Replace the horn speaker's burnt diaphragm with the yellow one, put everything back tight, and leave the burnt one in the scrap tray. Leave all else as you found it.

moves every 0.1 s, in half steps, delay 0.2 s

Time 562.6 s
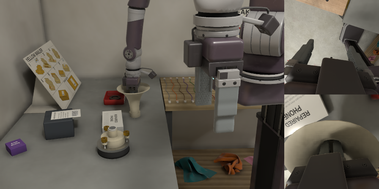C521 R489632560500600500512500599013e505506554 L526554363500600500490500600094e559464413

R482416417500476500500
R480412403499470498500
R479420398499468498500
R477444395499468498500
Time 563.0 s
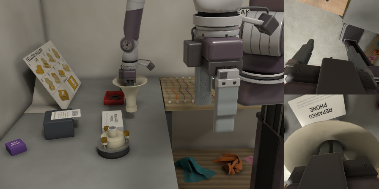C521 R486620549499600501499499600014e507495543 L526554363500600500490500600094e559464413

R477470395497468500500
R475488396497468500500
R476496398497468500500
R476498398497466500500
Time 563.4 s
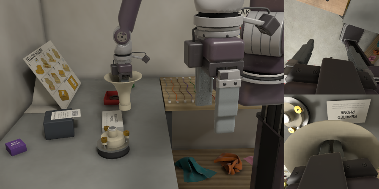C521 R480608524500600501472499596014e510487527 L526554363500600500490500600094e559464413

R478498397497468500500
R479496401497470500500
R479496411497472500500
R485498435498478501500
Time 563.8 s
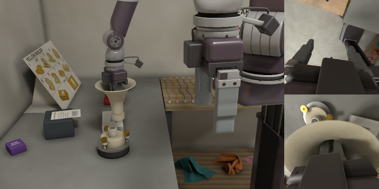C521 R474608501500600501449499586014e509489513 L526554363500600500490500600094e559464413

R491498461498486501500
R498498481
hold
R501498502
